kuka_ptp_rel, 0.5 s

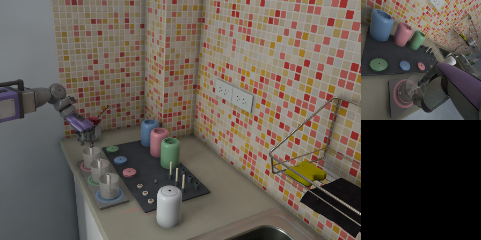R joints -4 87 30 -36 -74 74, 622 -62 110, 0 -1 -100, 44 -90 1, 10, tips 15 28 122, 15 69 123, 7 36 87, -8 31 78, -18 32 70. Torso joints 656. Base. Camera -36 -1105 746, 70 59 -40, 66 -75 5

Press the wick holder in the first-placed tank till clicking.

PTP_REL {A1 0.02, A2 -0.13, A3 0.0, A4 -0.02, A5 0.12, A6 0.06}
SET_index({index_x 0.4, index_y -1.0, index_z -0.5})
